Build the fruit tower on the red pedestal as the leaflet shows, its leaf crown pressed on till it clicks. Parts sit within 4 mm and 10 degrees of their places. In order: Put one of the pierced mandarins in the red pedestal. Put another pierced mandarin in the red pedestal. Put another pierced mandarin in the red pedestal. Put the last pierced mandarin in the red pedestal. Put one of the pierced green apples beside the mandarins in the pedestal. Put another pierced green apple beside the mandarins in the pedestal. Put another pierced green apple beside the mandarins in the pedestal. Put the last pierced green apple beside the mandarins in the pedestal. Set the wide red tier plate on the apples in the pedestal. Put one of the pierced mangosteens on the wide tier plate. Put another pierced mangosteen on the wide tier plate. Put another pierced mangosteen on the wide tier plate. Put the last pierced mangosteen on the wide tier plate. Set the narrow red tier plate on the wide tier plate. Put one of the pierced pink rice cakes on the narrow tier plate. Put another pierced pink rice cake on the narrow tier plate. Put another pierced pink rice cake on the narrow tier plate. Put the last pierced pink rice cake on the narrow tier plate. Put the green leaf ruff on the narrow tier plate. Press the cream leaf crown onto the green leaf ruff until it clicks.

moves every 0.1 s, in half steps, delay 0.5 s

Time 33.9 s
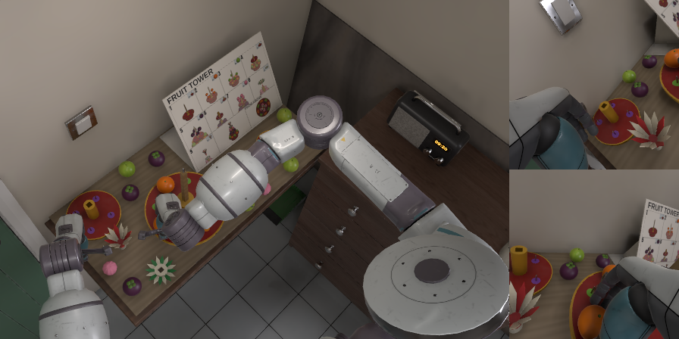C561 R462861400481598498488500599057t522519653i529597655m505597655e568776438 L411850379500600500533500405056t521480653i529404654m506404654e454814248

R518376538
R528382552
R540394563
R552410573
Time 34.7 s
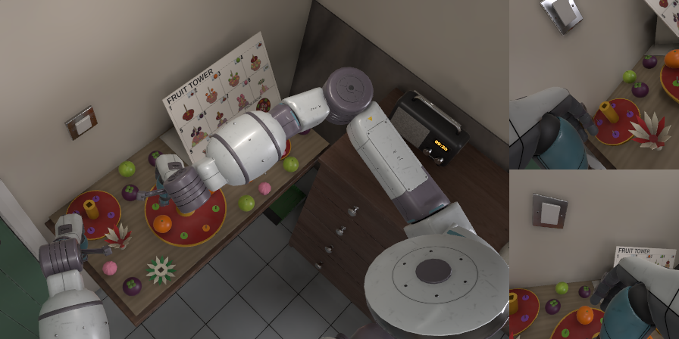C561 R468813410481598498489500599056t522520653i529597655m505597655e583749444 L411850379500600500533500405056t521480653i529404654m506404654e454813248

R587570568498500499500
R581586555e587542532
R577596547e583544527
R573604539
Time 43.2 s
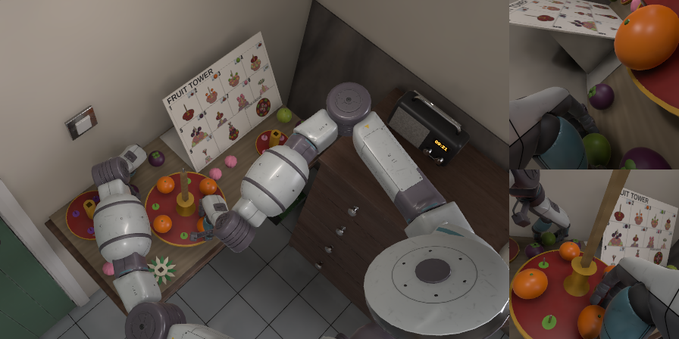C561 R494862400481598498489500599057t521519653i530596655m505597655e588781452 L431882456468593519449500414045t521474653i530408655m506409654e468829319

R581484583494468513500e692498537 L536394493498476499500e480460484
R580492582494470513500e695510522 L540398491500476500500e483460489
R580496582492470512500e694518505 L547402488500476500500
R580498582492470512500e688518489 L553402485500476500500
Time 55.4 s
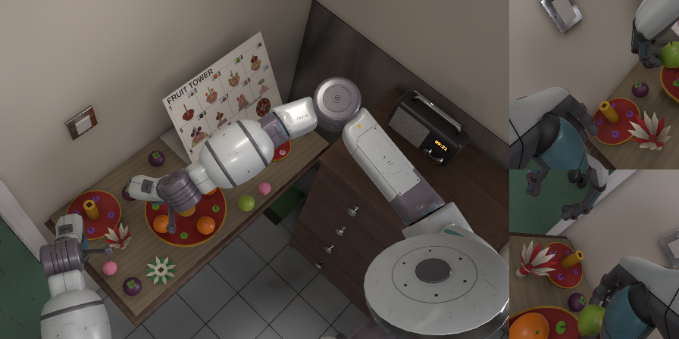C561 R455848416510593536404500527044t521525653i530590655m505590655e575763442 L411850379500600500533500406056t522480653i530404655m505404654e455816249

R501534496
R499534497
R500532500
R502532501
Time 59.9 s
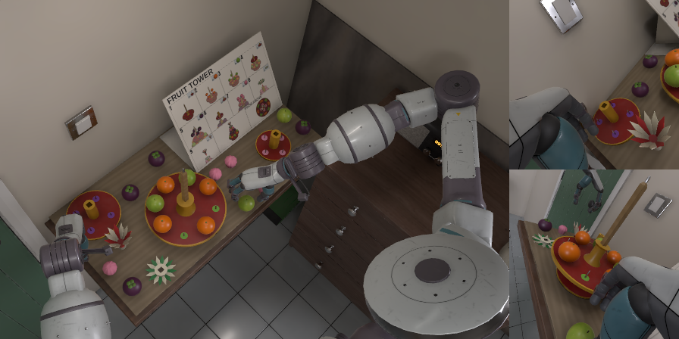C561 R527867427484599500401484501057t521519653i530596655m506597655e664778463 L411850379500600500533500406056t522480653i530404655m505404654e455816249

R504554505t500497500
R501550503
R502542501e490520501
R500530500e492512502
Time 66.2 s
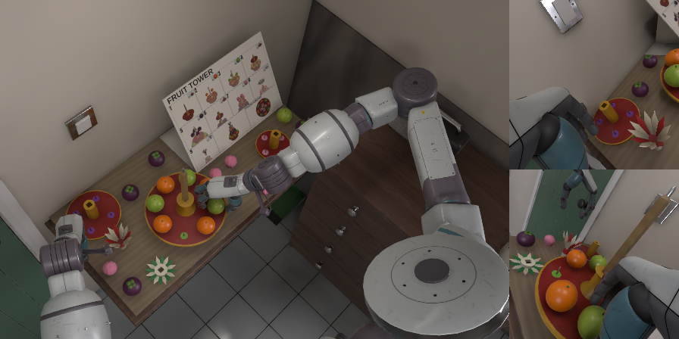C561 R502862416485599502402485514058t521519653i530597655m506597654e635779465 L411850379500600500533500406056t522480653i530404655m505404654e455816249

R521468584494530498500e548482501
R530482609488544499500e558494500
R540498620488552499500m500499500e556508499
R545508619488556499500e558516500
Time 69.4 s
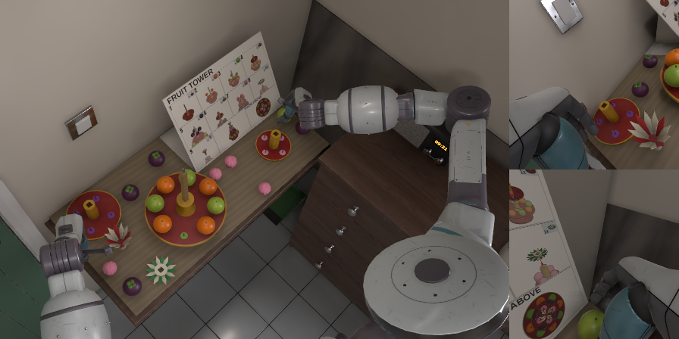C561 R560878516466593514539501592063t521516653i530599655m506600654e677790460 L411850379500600500533500406056t522480653i530404655m505404654e455816249

Rt500505500i500496500m500497500 Lt500497500i500503500m500503500
Rt500508500i500493500m500493500 Lt500495500m500501500
Rt500511500i500490500m500490500 Lt500499500i500502500
Rt500509500i500495500m500490500 Lt500498500i500503500m500501500
Rt500498500i500499500m500499500 Lt499500500i500501500
Rt501504499i500496499m500499499
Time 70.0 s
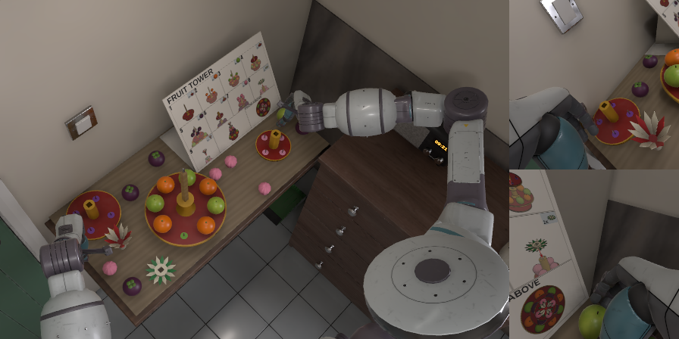C561 R560881515465593514539500592063t521516653i530600655m506600654e676791460 L411850379500600500533500406056t522480653i530404655m505404654e455816249

Rt501512498i500492499m500497499 Li500499500
Rt502518497i500489498m500495499
R500488500t501517497 L497502512503498492500
R500468500t501518497i499488498m500493499 L488508533507494478500
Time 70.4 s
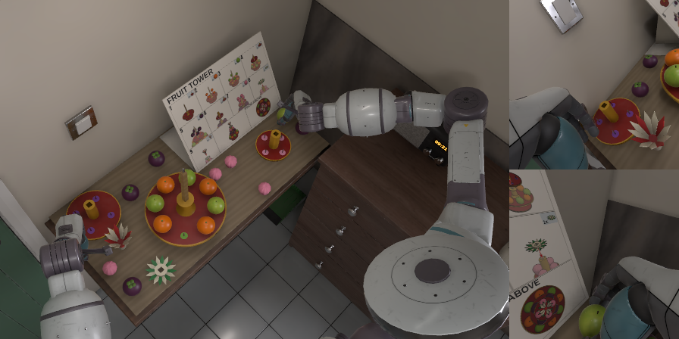C561 R560881516465593514539500592047t521524654i530592655m506591655e676791460 L411850379500600500533500406050t522477653i530408655m506406654e455816249

R501442488m501493498 L478514565513492466500
R497422464500498500500e522468496 L471522594517488456500
R493414435500496500500 L467528610521486454500
R489422406498492499500 L466532615523486455500
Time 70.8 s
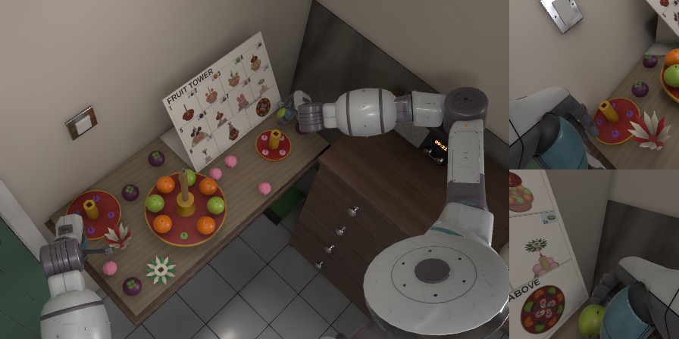C561 R560881515465593514539500592046t521525653i530591655m505591655e676791460 L411850379500600500534500406050t521477653i530407655m506407654e455817250

R481438384499490497500 L473532602523486458500
R474452374499490497500 L482532577520488463500
R466460371498490499500e473486508 L487524544514490476500
R457468370498488499500e462486513 L493512517508494488500
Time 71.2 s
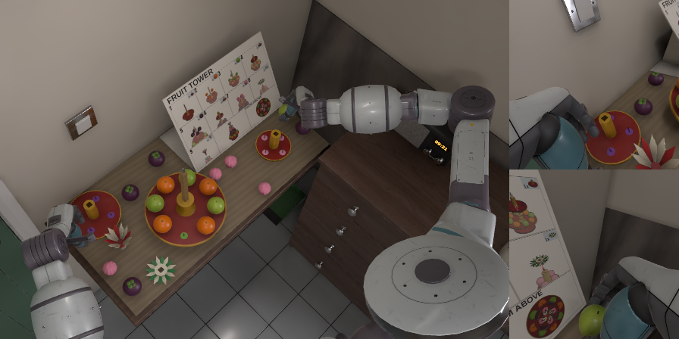C561 R560870512465593515539500592045t521525653i530590655m506591655e679788460 L408853392523597509539499408050t521477653i530407655m506407654e454821263

R452474371498488499500e443490517
R446480372498490499500e426494520 Lm500497501
R437482378498490499500e409496521
R432484382498488499500e392494517
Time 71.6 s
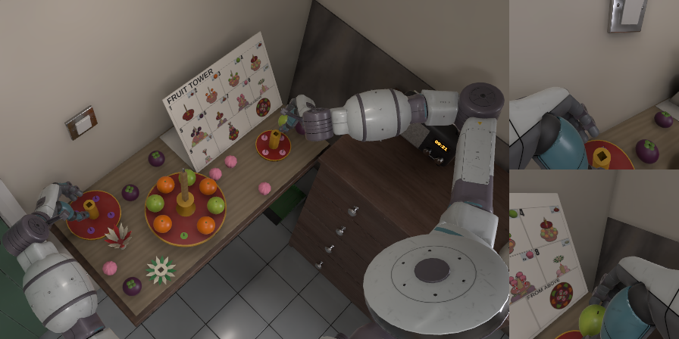C561 R557856490465593513534499594045t521525653i530590655m506591654e681784459 L404859414551582526547499412050t521477653i530407655m506407654e457827289

R427488383498488499500 Lm500498500
R420490386498488499500 L500500500
R414492392498488499500
R410494397499490497500e357498494
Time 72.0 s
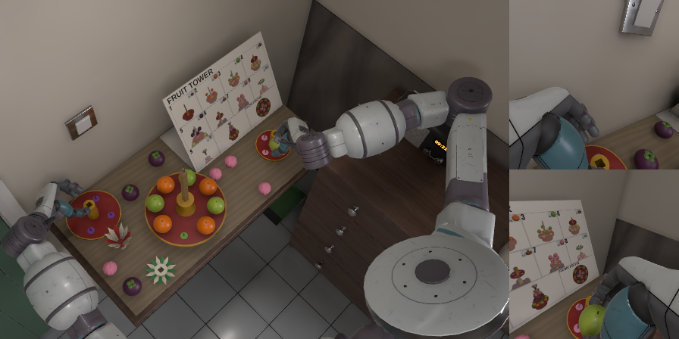C561 R546849459463592511526499597045t521525653i530590655m506591654e665782463 L403860416554578530549500413049t521477653i530407655m506407655e458828291

R406494403498490499500e357496484
R401494407498488499500e359482473
R397498414500488500500e362466465
R391496418500490500500e366470456 Lm500498499
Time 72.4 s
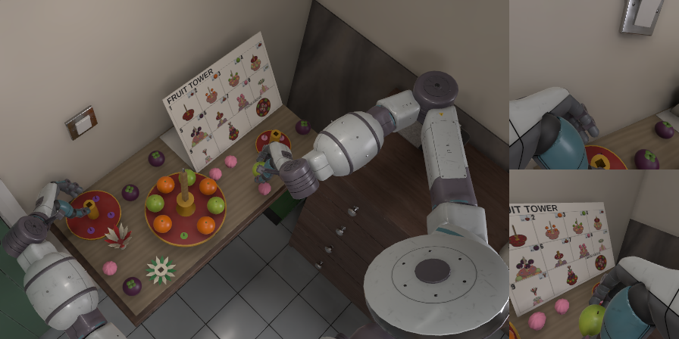C561 R530847435463593507518500598045t521525653i530590655m506591654e638782465 L403860416554579530549500413050t521477653i530407655m506407655e458828291

R390502424500490500500e378494452
R390504434499490502500e390504448
R404508450499492502500
R427512465499494502500
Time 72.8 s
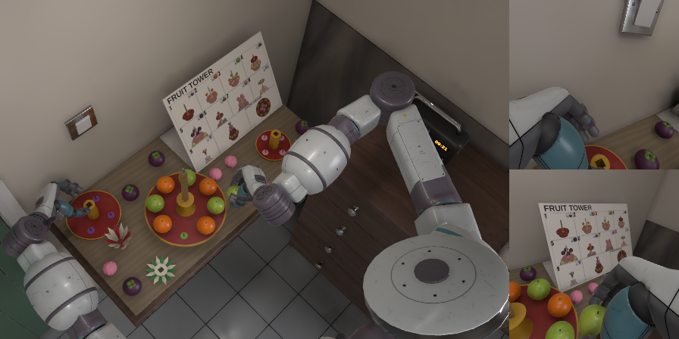C561 R510846414463593504510500600045t521525653i530590655m506591654e607778460 L403860416554579530549500413050t521477653i530407655m506407655e458829291

R455510482
R480506494501498503500 Lm499497501
Lm499496501
hold
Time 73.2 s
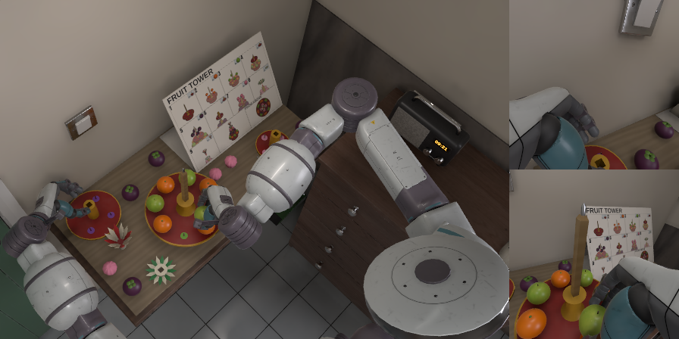C561 R487846398464593501503500600045t521525653i530590655m506591654e583778449 L403860416554579530549500413049t521477653i530407655m506408654e458829291

hold
hold
R498518499 L504522501
R499536497 L510544499
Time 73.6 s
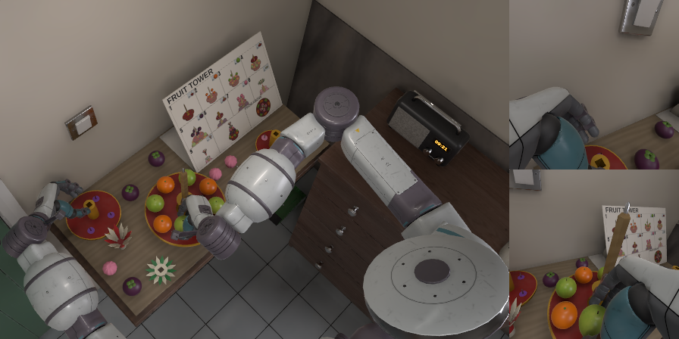C561 R479848394463593501501500600045t521525653i530590655m506591654e578779446 L403860416554579530549500413050t521477653i530407655m506407654e458829291

R499542497 L515560503m500499500e509522494
R497534501 L513554506500500500500m500502500
R499530502 L511542505
R503534499 L511534502m500502500
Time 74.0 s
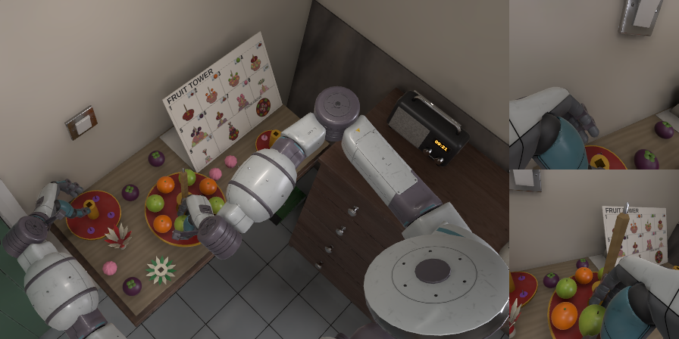C561 R479848394462593501501500600045t521525653i530590655m506591654e578779446 L403860416554579530549500413050t521477653i530407655m506406655e459829290

R502532501
R501530503 L502506501
R499518502
hold
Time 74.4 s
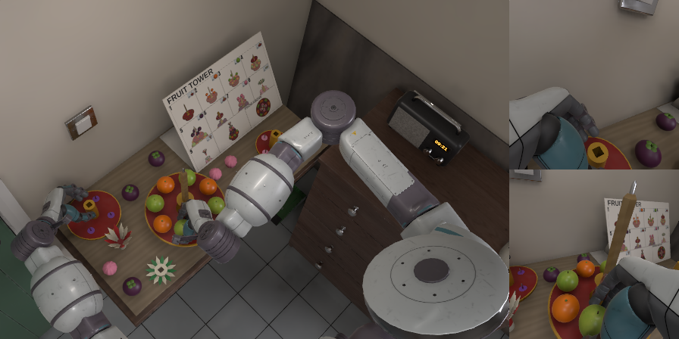C561 R478856394463593501501500600045t521525653i530590655m506591654e578784446 L406871417554579530549500413051t521477653i530407655m505405655e461834290

hold
hold
hold
R502504501
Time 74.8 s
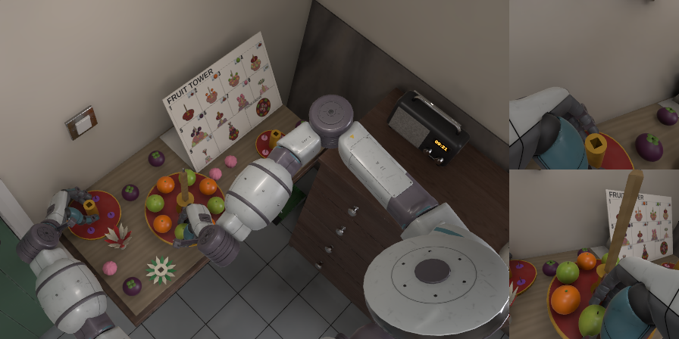C561 R478862393463593500501500600045t521525653i530590655m506591654e577787445 L407874417554579530549500413050t521477653i530407655m505406655e461835290

R499500502500500500500
hold
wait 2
R500500500
hold
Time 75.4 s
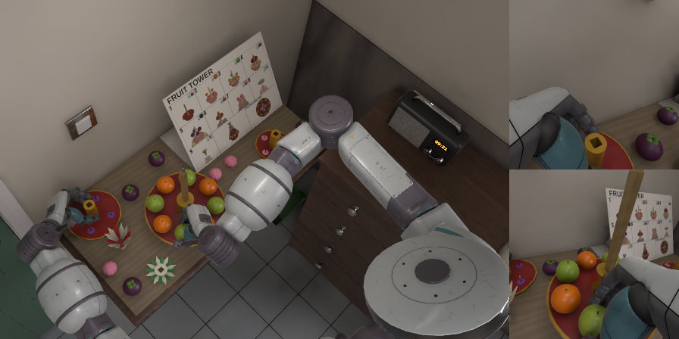C561 R478862393462593500501500600045t521525653i530590655m506590654e577787445 L407874417554579530549500413050t521477653i530407655m505406655e461835290

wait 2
Rt501513498i500492499m500496499 Lt500498500i500503500m500502500
Rt500504500i500498500m500499500 Lt500494500i500506500m500506500
Rt500499500i500501500m500501500 Lt500491500i500509500m500509500
Lt500490500i500510500m500510500
Rt500499500i500501500m500501500 Lt500489500i500506500
Rm500501500 Lt500501500i500506500m500506500
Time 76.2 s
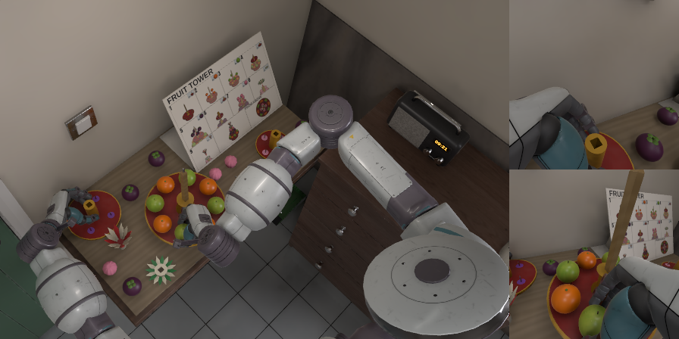C561 R478862393462593500501500600045t521525653i530590655m506590654e577787445 L407874417554579530549500413050t521477653i530407655m505407655e461835290

Rt500497500i500503500m500504500 Lt500499499i500503499m500501499
Rt500496500i500505500 Lt501489497i500509497m501503498
Rt500497500 Lt502478494i500513496m501505498
Rt500499500i500502500 Lt503473492i499516495m500507498
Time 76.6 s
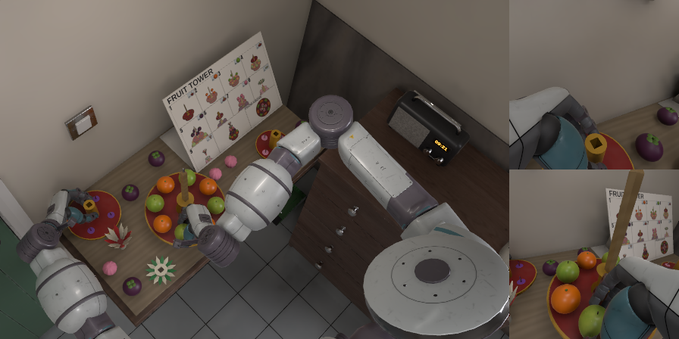C561 R478862393462593500501500600049t521522653i530592655m506592654e577787445 L407874417554579530549500413030t521468653i530418655m505417655e461835290

R500494500 L500494500t502481495i499511497m500505499
R500474500 L500478500t502483496
R503450502t500501500 L502456501
R511428505 L513426506
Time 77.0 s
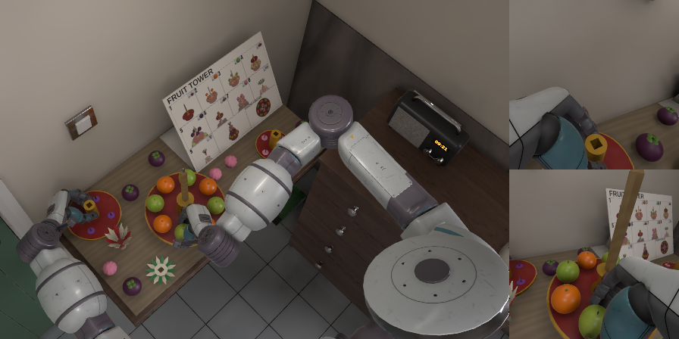C561 R478862393462593500501500600056t521519653i530596655m506596655e577787445 L407874417554579530549500413028t521468653i530420654m506419654e461835290

R524422514500498500500 L524404511t503481495i500512496m500505498
R554438534500494500500 L535388516t503479494i500514495m500506497
R582460560500492500500 L544382520t503476493i500516495m501507497e482462491
R599478578499490502500 L549380523t503475492e482458495
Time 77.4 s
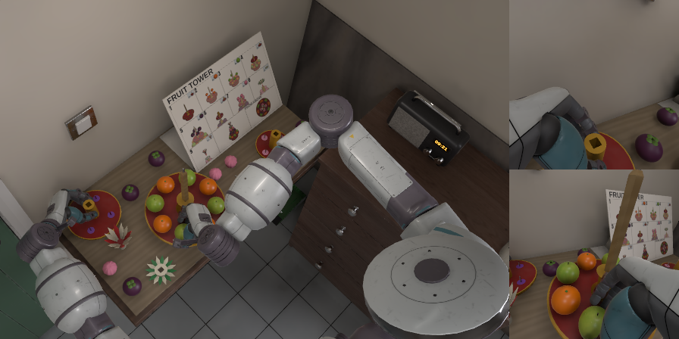C561 R478859393462593500501500600057t521519653i530597655m506596655e578784446 L407872417554579530549500413027t521467653i530420655m506419654e460833290

R602486588499488502500 L552380523e484458499
R597496592499486502500 L557384519t503475493i499516495
R591498595499486502500 L558384515
R586502598499488502500e669500524 L560386511
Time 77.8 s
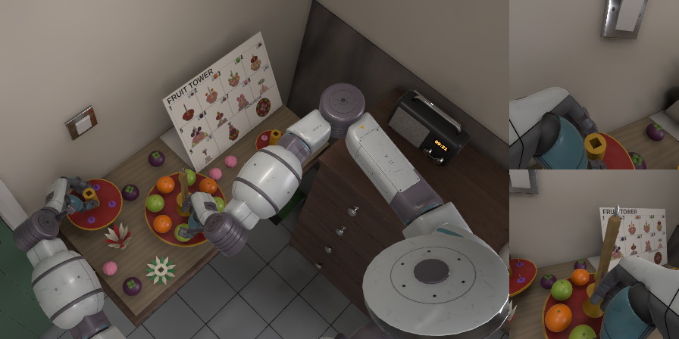C561 R486845399462593500498499600056t521520653i530597655m506596655e591776453 L412851419554579530549500413026t521467653i530420654m505419654e457827287

R582504603499488502500e671502511 L565390510
R577506607498488503500e665506498 L574394509
R571506613499488504500e658508488 L579394507
R566512617499488504500e643512480 L585406502
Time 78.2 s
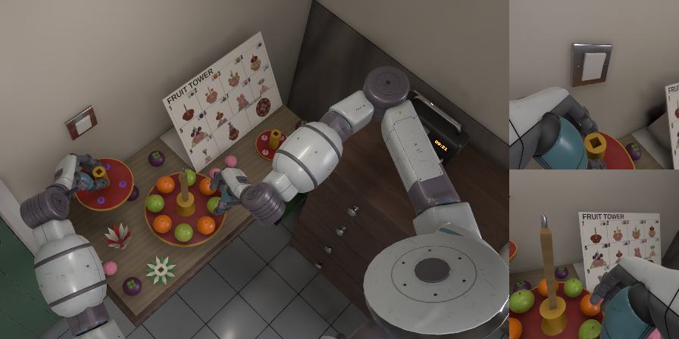C561 R507842418461592496489500599056t521520653i530597655m506596655e625774464 L424826424553579530549500413026t521466653i531420654m506419654e454819287

R558510618499488504500e620512475 L593412495
R550512616501488503500e599510475 L601428486
R541514607501488503500e578506477 L608444479
R530518585499492502500 L607478470
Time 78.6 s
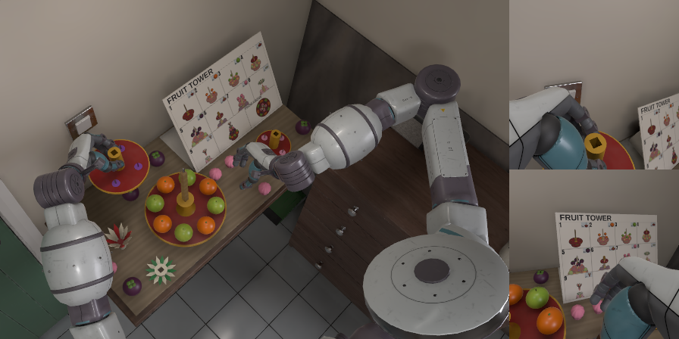C561 R524843440461592492480500598056t521520653i530597655m506596655e660775464 L439803426553579531550500413026t521466653i531420654m506419654e452811289

R515516561501494503500 L598502465
R504510529 L572524469e500514468
R499504509 L544530477498502499500
R497500501500502500500 L521518487
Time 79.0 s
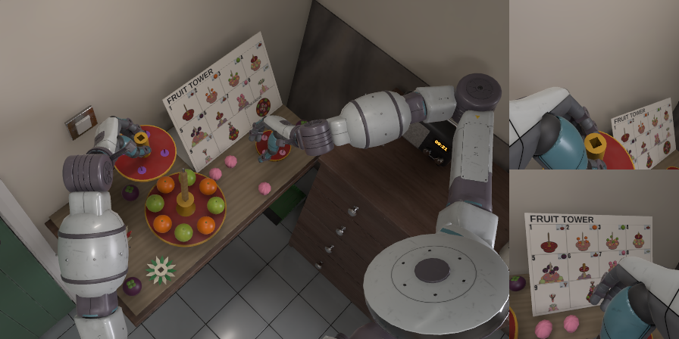C561 R536846465461591488470500596056t521520653i530597655m506596655e681777459 L459786424553579531550500413026t521466653i531420654m506419654e451806288

hold
L499502502
L499502502
R501500498
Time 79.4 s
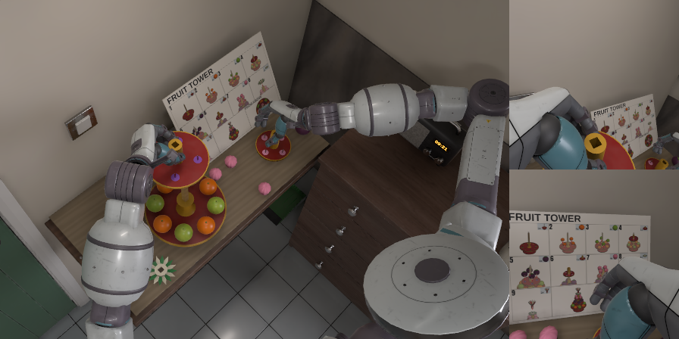C561 R539849475460591486466500594056t521520653i530597655m506596655e685778458 L478787418553579531550500413026t521466653i531420654m506419654e451809282

hold
hold
L501504498t504476493
L501508498499500502500
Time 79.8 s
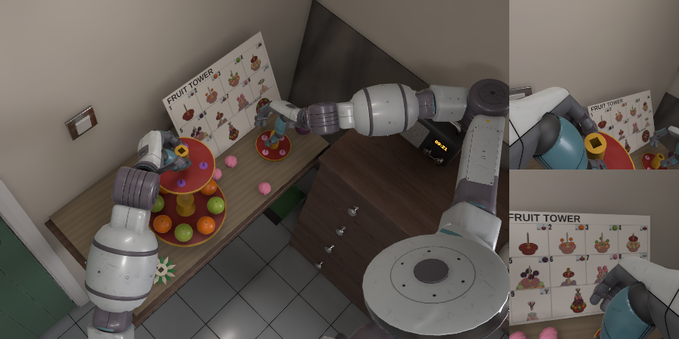C561 R539849475460591486467500594056t521520653i530597655m506596655e685778458 L479789417553579530549500413026t521466653i531420654m506419654e451809281

L500510500
L500510500
L500512500
L500510500500498500500
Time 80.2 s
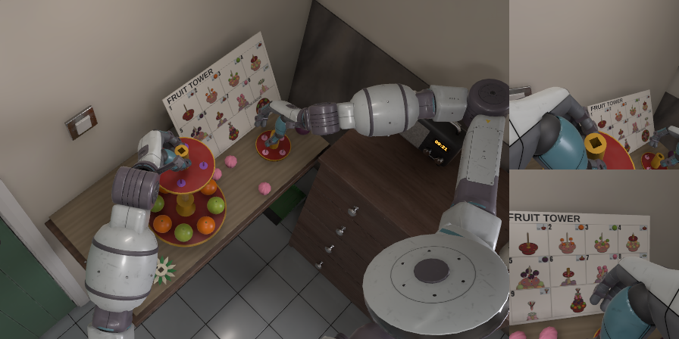C561 R539849475460591486467500594056t521520653i530597655m506596655e685778458 L479789417554579530549500413026t521466653i531420654m506419654e451809281

L500510500
L500510500
L500512500
L500512500
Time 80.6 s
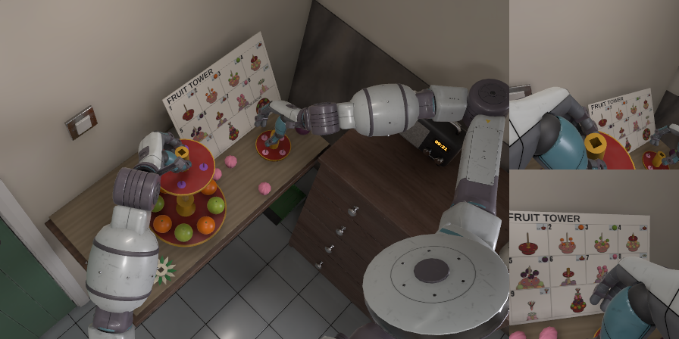C561 R539849475460591486467500594056t521520653i530597655m506596655e685778458 L480791417553579529549500413026t522466653i531420654m506419654e451810281

L500512500
L500510500
L501510498
L501510498
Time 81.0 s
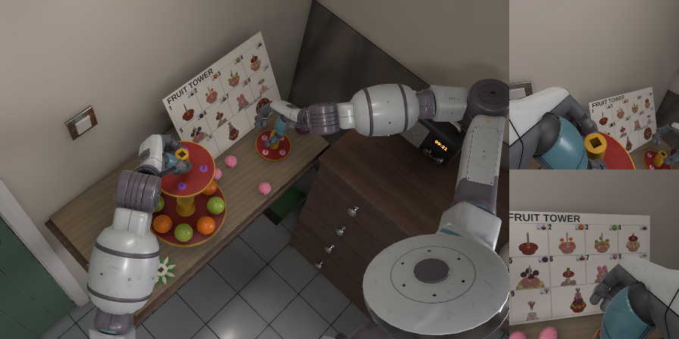C561 R539849475460591486467500594056t521520653i530597655m506596655e685778458 L480794417553579530550500413026t522466653i531420654m506419654e451812280

L500510500
L500510500
L500510500
L500510500
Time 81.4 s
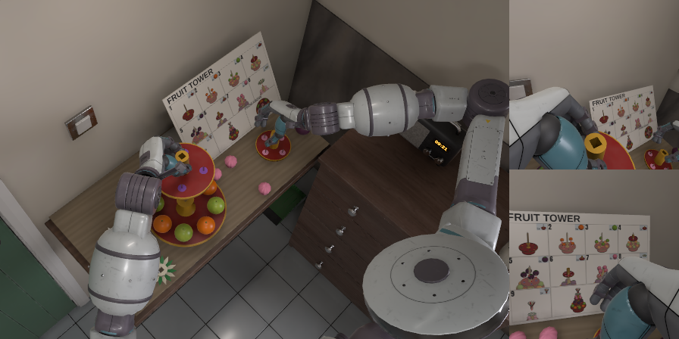C561 R539849475460591486467500594056t521520653i530597655m506596655e685778458 L480796417553579530550500413026t522466653i531420654m506419654e451813279

L500512500
L500512500
hold
hold
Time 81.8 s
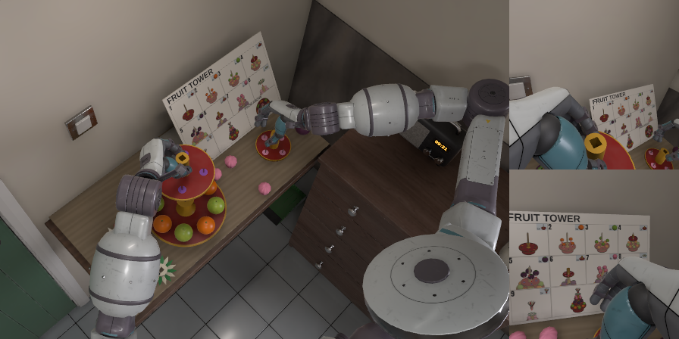C561 R539849475460591486467500594056t521520653i530597655m506596655e685778458 L480798417553579530550500413026t522466653i531420654m506419654e452814279

hold
L500514500
L500530500
L500544500
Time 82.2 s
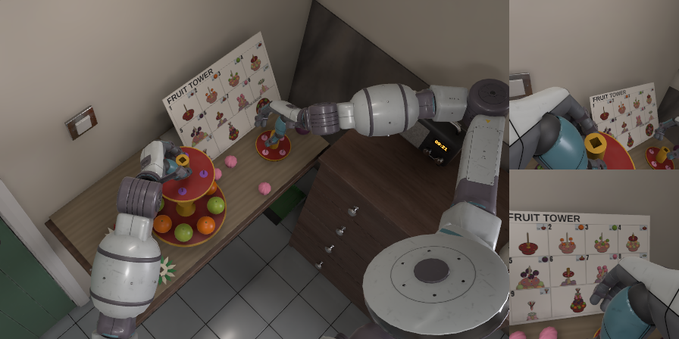C561 R539849475460591486467500594056t521520653i530597655m506596655e685778458 L480801417553579530550500413026t522466653i531420654m506419654e452815278

L498548499
L498556499
L500560500e509522480
L500564500
